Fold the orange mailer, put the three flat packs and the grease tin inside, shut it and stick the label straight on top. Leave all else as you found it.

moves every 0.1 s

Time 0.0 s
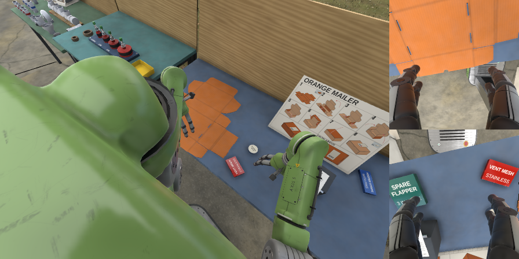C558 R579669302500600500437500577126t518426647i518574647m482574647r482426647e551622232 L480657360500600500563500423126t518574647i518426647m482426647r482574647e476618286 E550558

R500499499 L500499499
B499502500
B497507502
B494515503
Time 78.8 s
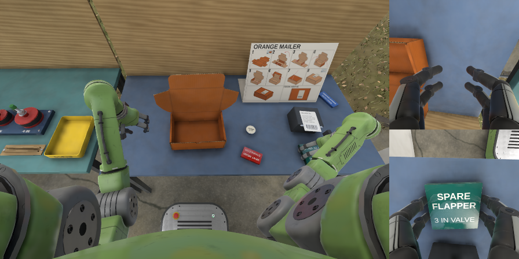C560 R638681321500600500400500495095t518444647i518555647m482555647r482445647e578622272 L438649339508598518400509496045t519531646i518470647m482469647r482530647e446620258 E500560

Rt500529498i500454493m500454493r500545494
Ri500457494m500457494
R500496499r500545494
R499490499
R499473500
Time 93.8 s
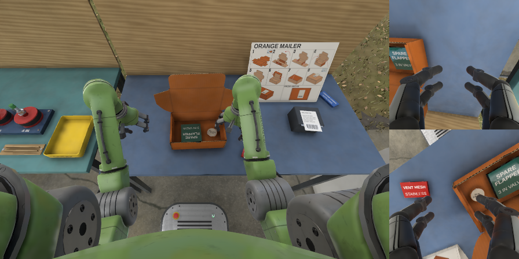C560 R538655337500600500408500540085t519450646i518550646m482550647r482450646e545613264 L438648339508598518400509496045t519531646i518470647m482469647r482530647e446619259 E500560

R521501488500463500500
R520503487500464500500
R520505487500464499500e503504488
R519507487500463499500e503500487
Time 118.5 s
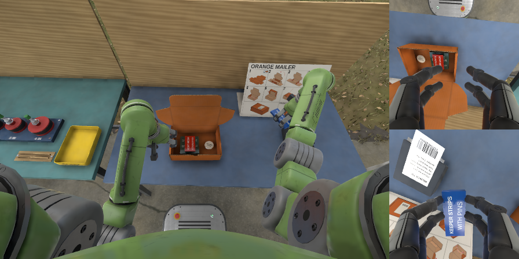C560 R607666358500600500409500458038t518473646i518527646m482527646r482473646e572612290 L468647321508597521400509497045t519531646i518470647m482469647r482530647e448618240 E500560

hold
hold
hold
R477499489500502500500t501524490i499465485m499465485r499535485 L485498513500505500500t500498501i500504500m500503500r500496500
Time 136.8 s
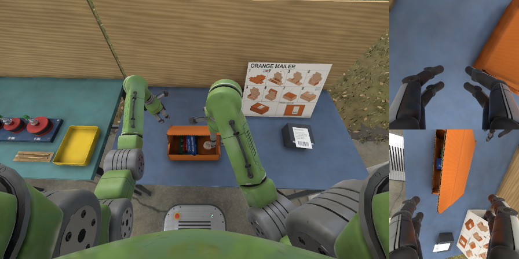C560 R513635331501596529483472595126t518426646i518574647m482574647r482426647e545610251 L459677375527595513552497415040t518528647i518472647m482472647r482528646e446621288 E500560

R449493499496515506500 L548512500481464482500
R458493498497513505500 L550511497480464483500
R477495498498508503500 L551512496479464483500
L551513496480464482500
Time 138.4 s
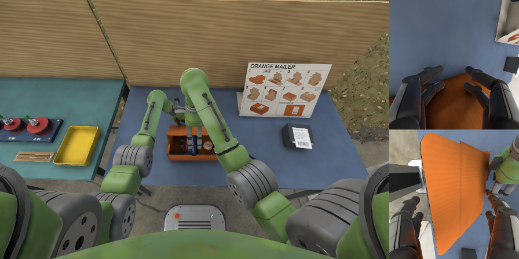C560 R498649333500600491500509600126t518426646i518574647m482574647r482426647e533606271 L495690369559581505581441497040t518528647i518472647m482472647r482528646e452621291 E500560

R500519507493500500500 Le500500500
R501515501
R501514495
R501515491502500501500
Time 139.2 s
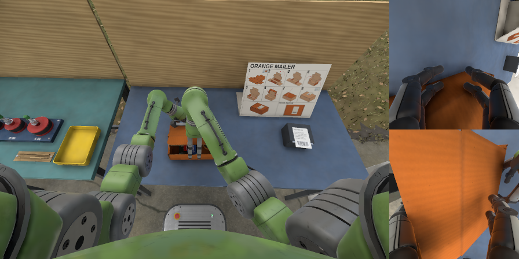C560 R498663330499600497500503600126t518423645i518574647m482574647r482422645e535616268 L494689370560580505580441496040t518528647i518472647m482471647r482528646e452621293 E500560

R500519503513501499500t500503502r500505502 Lr500500501
R500517509515501499500t500505503r500506503
R500515512517501500500t500507503r500507503
R500511514520501500500t500506503 Lm500503499
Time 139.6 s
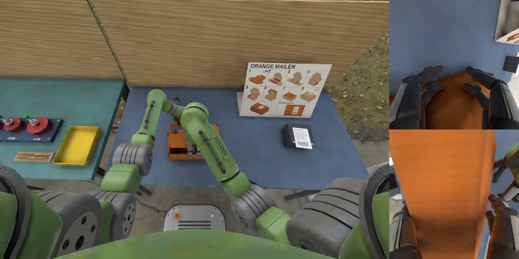C560 R498669333500598520500480598126t518426647i518574647m482574647r482427647e539626259 L494689370560580505580440496040t518528647i518472647m482471647r482528647e452621292 E500560

R500508514521500500500 Lr500501500
R500506515523500500500
R500505517524501500500r500500501
R500505520526501500500t500501500r500498499
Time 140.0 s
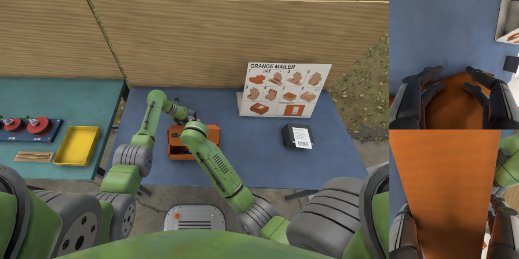C560 R498672342500586550501450586126t518428648i518574647m482574647r482428648e543632251 L494689370559580505580441497040t518528647i518472647m482473646r482528647e452621292 E500560

R500504520525500500500r500498499
R500498506506500500500r500498499 Lm500501501
R500490490485500500500t500500499
R500480482474500500500 Lm500500501
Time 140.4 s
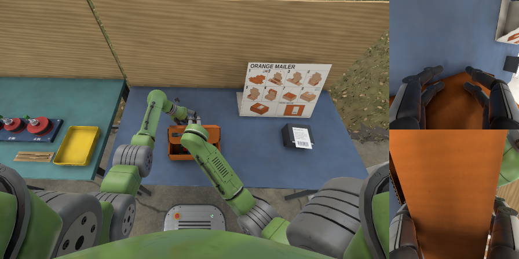C560 R498670342500587549501451587126t518428647i518574647m482574647r482426647e544633250 L494689370559580505581441497040t518528647i518472647m482473647r482528647e452621292 E500560

R500472479472500500500t500499499
R500461481475500500500
R501453485480500500500t500499500
R503447490488500499500t500499500
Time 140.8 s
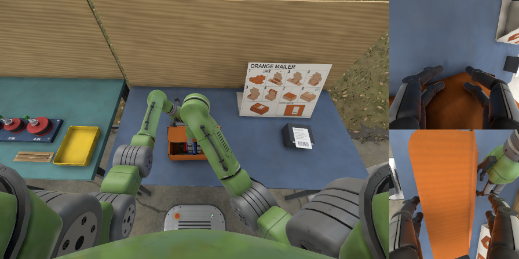C560 R498654334499598520500480598126t518427646i518574647m482574647r482426647e538622260 L494690369559581505581441497040t518528647i518472647m482472647r482528647e452621291 E500560

R504448494
R503466497
Lm500500499
R500498499
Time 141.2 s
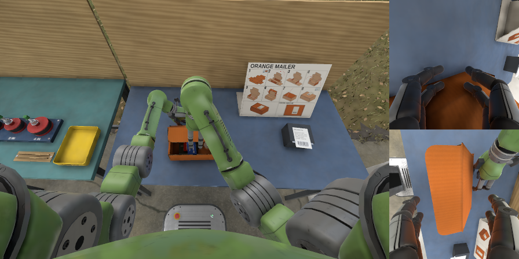C560 R499642333500598518500482598126t518426646i518574647m482574647r482426647e536613263 L494690369559581505581441497040t518528647i518472647m482473647r482528647e452621291 E500560

R500499499500500500500
R500499499
hold
hold
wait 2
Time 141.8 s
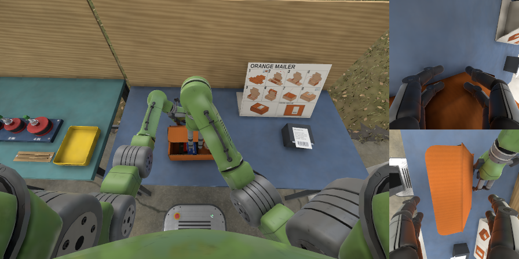C560 R499642333500598518500482598126t518426646i518574647m482574647r482426647e536613263 L494690369559581505581441497040t518528647i518472647m482472646r482528647e452621291 E500560

R501499499 Lm500499501
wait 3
R501499502t500506500i500494500m500495500r500506500
R501498506499499500500t500512500i500489500m500489500r500511500
R501497508t500512500i500488500m500489500r500511500
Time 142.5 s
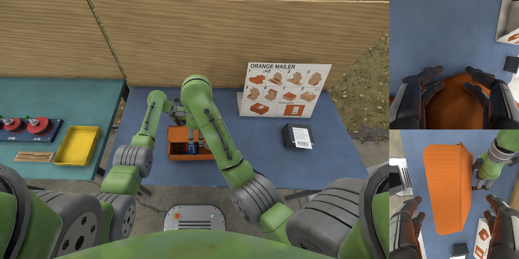C560 R499642335500599517500483599119t518433647i518568647m482568647r482432647e536612264 L494690369559581505581441497040t518528647i518472647m482471647r482528647e452621291 E500560

R501497507499499500500t500509500i500491500m500490499r500510499 Lm500501500
R501497507499499500500t500502502i500492502m500493502r500508502 Lm500501499
R501497507499499500500t500494500i500499500m500500499r500500499
R500499507499499500500t500499499i500499499m500499499r500500499
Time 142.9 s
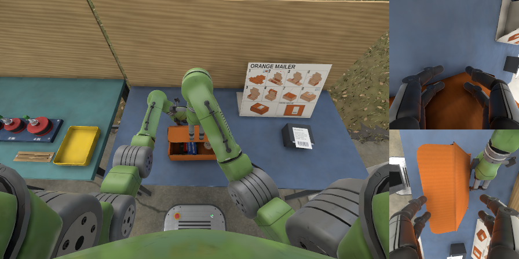C560 R500641338500599515498485599104t518438648i518558648m482558648r482442648e535610267 L494690369559581505581441497040t518528647i518472647m482473646r482528647e452621291 E500560

R500501506t500502499r500500499
R501506504t500504500i500499500m500498500r500503500
R501511503t500513501i500483501m500483501r500518501e499510503 Lm500499501
R501517499t500502500i500501500m500501500r500499500e500514500 Le500498501
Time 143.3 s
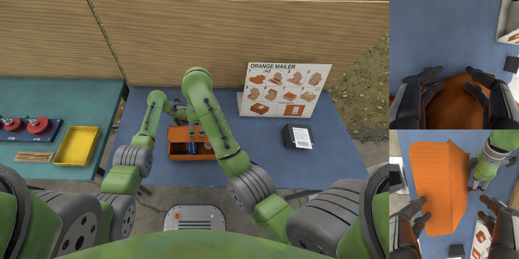C560 R500643341500599514498486599095t518443647i518554647m482554647r482447647e534611269 L494689369559581505581441497040t518528647i518472647m482472646r482528647e452621291 E500560

R500522495i500504499r500495499e502516496 Le500495502
R500526493500500500500t500495499r500491499e503516493 Le500495502
R500530491499500500500r500495499
R501530492498500500500m500501500r500497500
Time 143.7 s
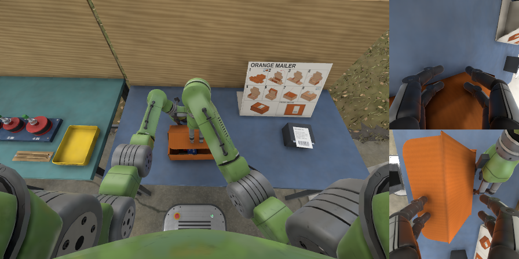C560 R500653338500599513498487599100t518442647i518557646m482558647r482442646e535617267 L494688369559581505581441497040t518528647i518472647m482471647r482528647e452619291 E500560

R501530493497500500500
R500528497494500500500 Lm500501500
R500524501492500500500t500502500 Lm500501499
R500519505491500500500r500501500
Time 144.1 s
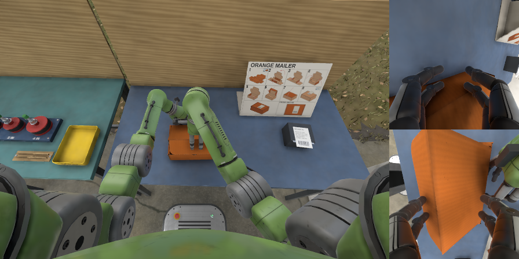C560 R500665337500600504498496600102t518440646i518558646m482558647r482439646e535620268 L494688370559581505581441497040t518528647i518472647m482472647r482528647e452619292 E500560

R500517506491500500500t500503501r500502501
R500515507491500500500t500504501r500503501
R500512506494500501500t500505501r500504501
R500511501501500501500t500507501r500506501 Lr500499500
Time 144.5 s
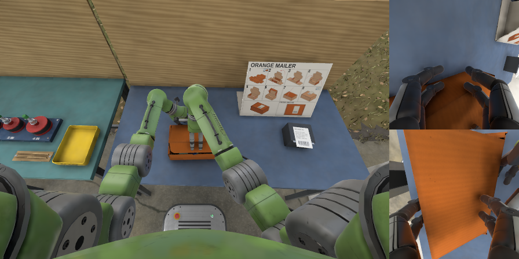C560 R500672339500600490497510600104t518438646i518558646m482558647r482438646e533618276 L494688370559581505581441497040t518528647i518472647m482472646r482528647e452619291 E500560

R501511496509500500500
R501509494512500500500i500494501m500496500r500507501
R501508494511500501500t500509501i500489501m500490501r500511502
R500508495510500501500t500507501m500491501r500509502
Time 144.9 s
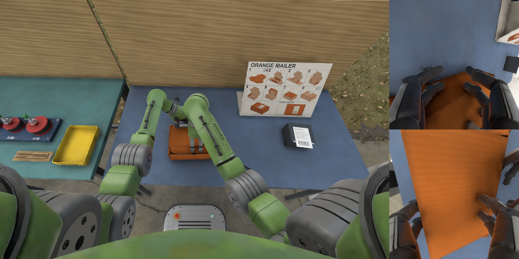C560 R500676338500600503497497600097t518441646i518554647m482555647r482441646e535623269 L494688370559580505581441497040t518528647i518472647m482472646r482528647e452619292 E500560

R500507495509500500500i500495501m500495501
R500505496506500500500t500503500i500498500m500499500r500504500 Lm500500501
Rt500502500i500499500m500501500r500502500
Rt500501500i500499500r500501500
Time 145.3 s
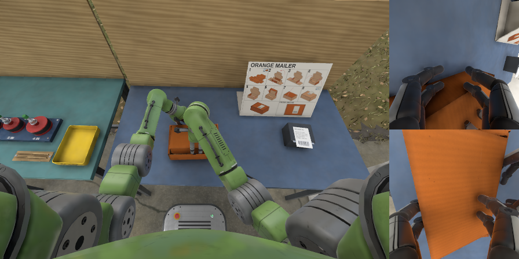C560 R500678337499599511497489599095t518442646i518553647m482554647r482442647e537626263 L494688370559580505581441497040t518528647i518472647m482471647r482528647e452619292 E500560

Ri500501500m500501500r500501500
Rt500501500r500501500 Lr500501500
Rm500501500
Rm500501500r500501501 Lr500501500
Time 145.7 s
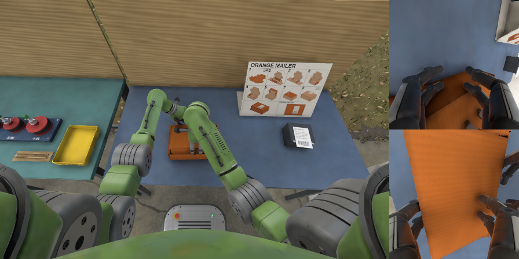C560 R500678337499599511497489599098t518440646i518554647m482555647r482440646e537626263 L494688370559580505581441497040t518528647i518472647m482471647r482528647e452619292 E500560

Ri500501500m500502500 Lm500501499r500500499
hold
Rt500503501r500502500
R500500499t500502501m500501500 Lr500501500
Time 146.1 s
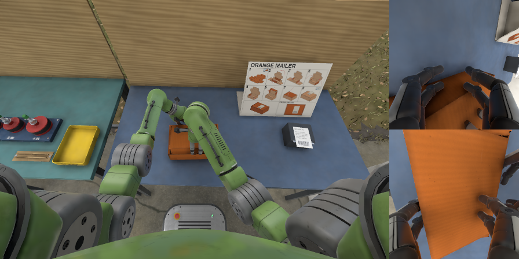C560 R500678337499599511497489599100t518439646i518555647m482556647r482439647e537626263 L494688370559580505581441497040t518528647i518472647m482472646r482528646e452619292 E500560

R500500498t500501500m500499500r500501500
R500501497500500500500t500499500m500501500r500499500
R500501496499500500500i500501500r500498500
R500502495498500500500t500498500i500502500m500502500r500497500
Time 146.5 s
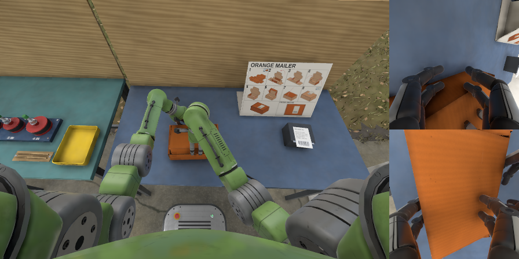C560 R500678336499599510498490599102t518438646i518556647m482558647r482438646e537626263 L494688369559581505581441497040t518528647i518472647m482472646r482528646e452619291 E500560

R500502494496500500500t500497499i500503500m500502500r500497500
R500503494495500499500t500494500i500510500m500507500r500493500 Lm500500501
R500504495494500499500t500493500i500513500m500511500r500491500 Lr500501501
R500505496493500500500t500495501i500513500m500511500r500495500
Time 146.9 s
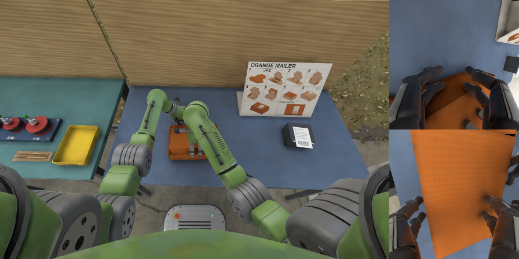C560 R499678335500600506498494600120t518432646i518567646m482566646r482430646e537625265 L494688370559581505581441497040t518528647i518472647m482472647r482528646e452619292 E500560

R500506497493500500500i500509500m500509500r500500501
R501506497492499500500
R501507496492499500500i500499500r500502500
R501505497493500500500i500497501m500497501
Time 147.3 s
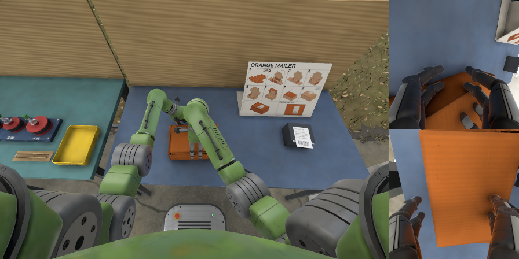C560 R499679334500600498497502600126t518430646i518577645m482576646r482430647e536624268 L494688370559580505581441497040t518528647i518472647m482472647r482528647e452619292 E500560

R501503497i500495501m500496501
R501500497i500494502m500495501 Lm500501499
R501496497i500493502m500493501
R501491498i500493502m500493502
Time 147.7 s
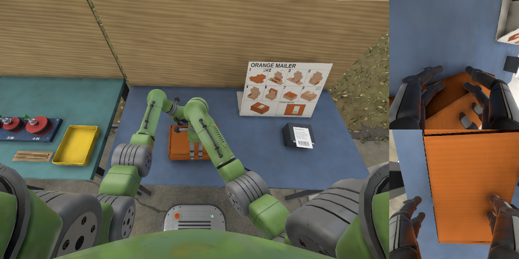C560 R500679333500600495498505600126t518430646i518573646m482573646r482430646e535623268 L494688369559580505581441497040t518528647i518472647m482473646r482528647e452619291 E500560

R501487499i500494501m500495501 Lm500499500
R500488499i500499500m500499500 Lr500500499
R500493499
Rm500501500
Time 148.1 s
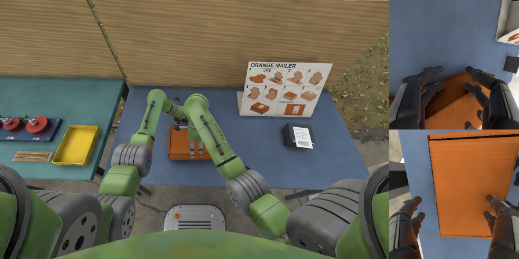C560 R500675333500600494498506600123t518430647i518569647m482569647r482430646e535621269 L494688369559580505581441497040t518528647i518472647m482472646r482528646e452619291 E500560

Rm500501500
hold
R504498499t500505500i500496500m500495500r500505500 L500492501t500495500i500505500m500504501r500497501
R515494499t500510500i500491500m500490500r500511500e505503499 L499475507500498500500t500489500i500511500m500510501r500491501
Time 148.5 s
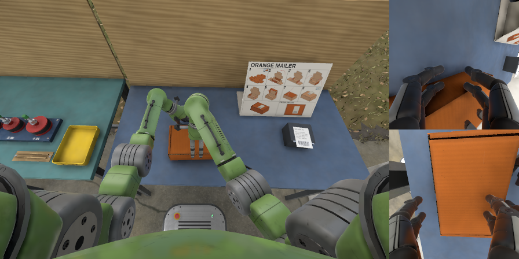C560 R501674333500600494498506600118t518433647i518567647m482567647r482433647e535621269 L494686370559580505581441497035t518525647i518475647m482474647r482527647e452618291 E500560

R524490499t500512500i500489500m500488500r500512500e508503497 L494465508500498501500t500488500i500512500m500512500r500489501
R527489499t500509500i500489500m500489500r500512500 L481469502499499503500t500494500i500506500m500507500r500493500e495491500
R528489499t500506500i500489500m500489500r500512500 L468478494498500505500t500496499i500504499m500505499r500494499e491497497
R527490500t500504500i500489500m500489500r500512500e504498498 L459484490498500506500t500496499i500506498m500506498r500494498e489496495
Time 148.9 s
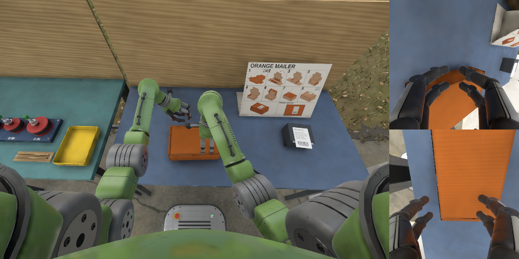C560 R512671333499600494498506600092t518445647i518553647m482552647r482449647e539622266 L484675371555583506584445499016t518516646i518484647m482484647r482517647e449617290 E500560

R523491500t500505500i500489500m500489500r500512500e503501500 L456486488498500507500t500499500i500502500m500502500r500498500e488493495
R513495500t500507500i500489500m500488500r500512500e502503501 L455488488497501507500t500499499i500503499m500503499r500497499e489493496
Rt500508500i500489500m500488500r500512500 L456488488497501507500t500501501i500498501m500499501r500500501
Rt500509500i500488500m500488500r500512500 L456488488497501507500
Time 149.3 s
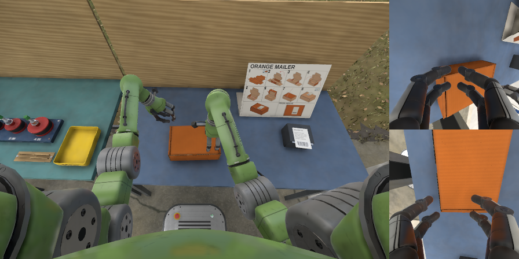C560 R517670334500600494498506600070t518453647i518539647m482538647r482463647e541624266 L465671366546589503589454501013t518515646i518486646m482486646r482515646e445615287 E500560

Rt500509500i500488500m500488500r500512500 L462489489497501506500t500501501
Rt500509500i500488500m500488500r500511500 L479494493
Rt500511500i500494500m500495500r500505500
Rt500512500i500494500m500495500r500504500 L501500499500500501500
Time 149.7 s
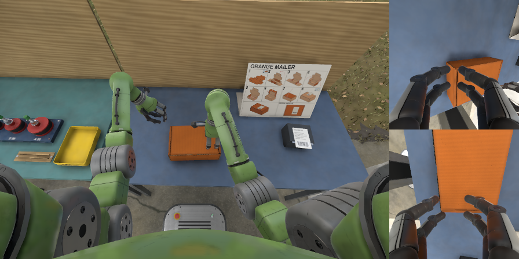C560 R517670334500600494498506600046t518466647i518528647m482527647r482474647e541624266 L457669364543590501590457501015t518515647i518485647m482485647r482515647e442612287 E500560

Rt500512500
Rt500504499i500490498m500490498r500509498
Rt500501500i500498500m500499500r500501500
Rt500502500m500501500
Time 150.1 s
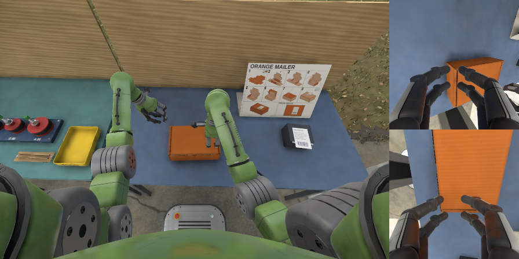C560 R517670334500600494498506600033t518473646i518522646m482522646r482479646e541624266 L457669364542591501591458501015t518515647i518485647m482485647r482515647e442613287 E500560

L500499499 B493499492
Ri500502500 B480497475
R501499496500500500500r500499500 B466496457
B456495446
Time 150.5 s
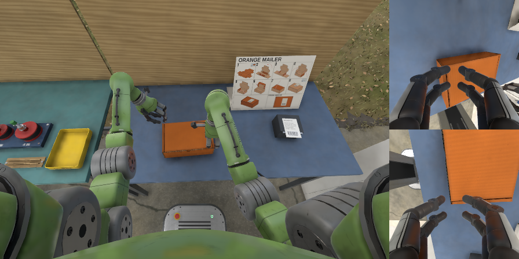C561 R518670331500600493498507600032t518476647i518524647m482524647r482477646e540623265 L458669362543590500590457501015t518515647i518485647m482485647r482515647e442612284 E500560

B454495445
B461496453
R499500502 B475497469
hold
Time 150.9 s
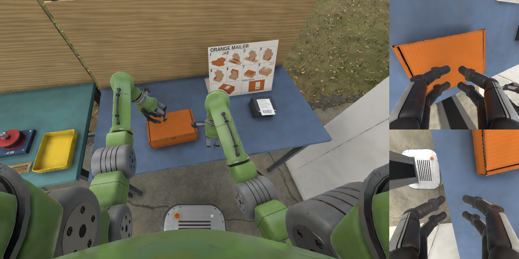C559 R516669336499600494498506600032t518476647i518524647m482524647r482476646e539624271 L457667366542591502591458501015t518515647i518485647m482485647r482515647e440613292 E500560

hold
hold
hold
L502496494
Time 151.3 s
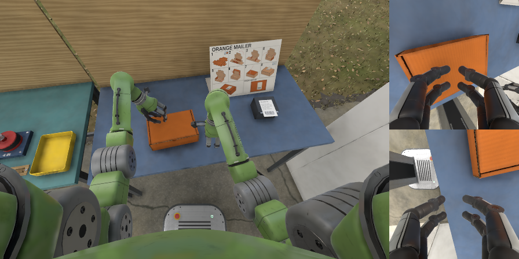C560 R517670332500600493498507600032t518476647i518524647m482524647r482476646e541623263 L458669363543590500590457501015t518515647i518485647m482485647r482515647e443612285 E500560

hold
hold
hold
hold
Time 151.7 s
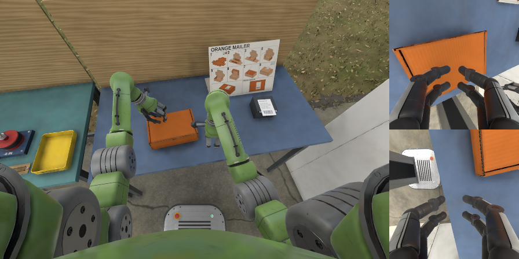C560 R517670334500600494498506600032t518476647i518524647m482524647r482476646e540623267 L457668364542591501591458501015t518515647i518485647m482485647r482515647e442613288 E500560

hold
R520500509504500500500 L489503503500494500500
R541500516508500501500 L479504504500488500500
R550500519510500501500 L475505504500485500500
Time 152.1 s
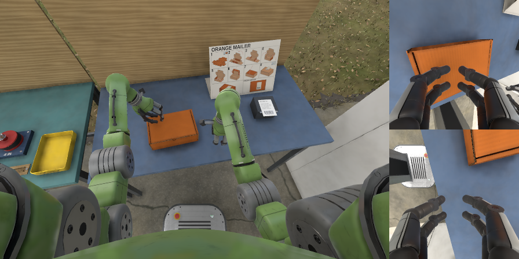C560 R528670339499600500498500600032t518476647i518524647m482524647r482476646e543625265 L451670366542590505590457512015t518515647i518485647m482485647r482515647e441613286 E500560

R551500521510499500500 L476505505500486501500
R550501522511499500500 L485504504500491501500
R550502521513499500500
R551504519516500500500
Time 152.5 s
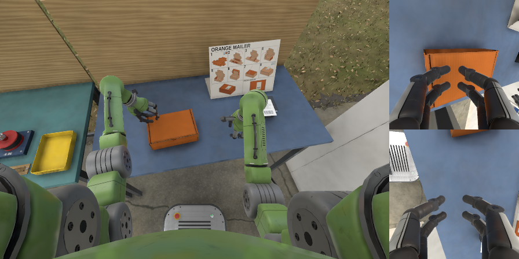C560 R549671348498599517497483598032t518476647i518524647m482524647r482476646e547630264 L446672367541591510588458521015t518515647i518485647m482485647r482515647e439613286 E500560

R552505516518500500500
R552507513521499500500
R552508511523499500500 L500499498
R553509510525499500500
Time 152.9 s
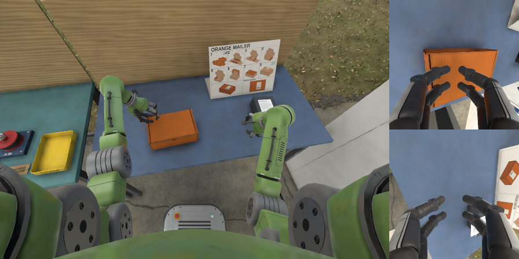C560 R571674356496589545496455589032t518476647i518524647m482524647r482476646e550636257 L446672367541591510588458521015t518515647i518485647m482485647r482515647e438614286 E500560

R552510511525499500500
R549511513524500500500
R544512516523500500500
R537515520522500500500
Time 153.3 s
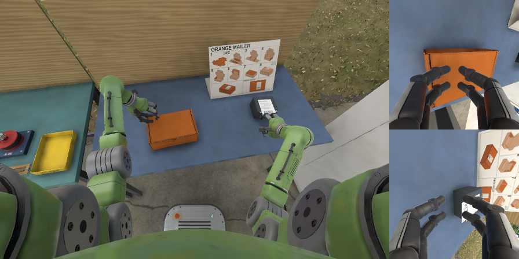C560 R591679363494569572496428569032t518476647i518524647m482524647r482476646e552640253 L446672368541591510588458521015t518515647i518485647m482485647r482515647e438614286 E500560

R530517524520500500500
R525519526519500501500
R522518525518500501500
R514511515511501500500
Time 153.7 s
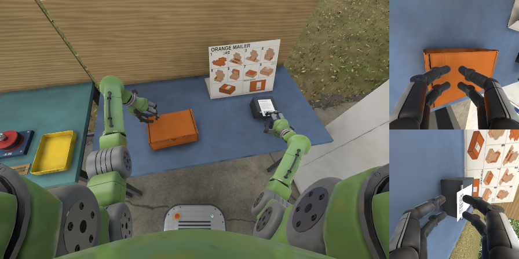C560 R601686374492549587496413549032t518476647i518524647m482524647r482476646e558642259 L446672367541591510588458521015t518515647i518485647m482485647r482515647e438614286 E500560

R505503505
hold
R499499499
R499499499501500500500
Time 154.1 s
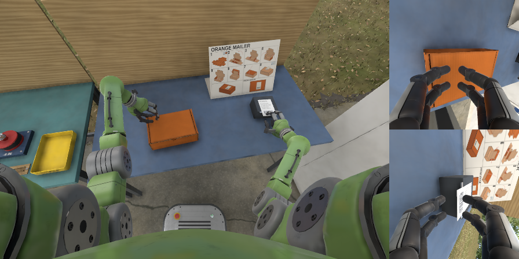C560 R601686375493547588496412547032t518476647i518524647m482524647r482476646e559642260 L446672367541591510588458521015t518515647i518485647m482485647r482515647e439614286 E500560

hold
R500500503t500505500i500495500m500495500r500505500
R501499508
R501498512t500505500i500495500m500495500r500505500
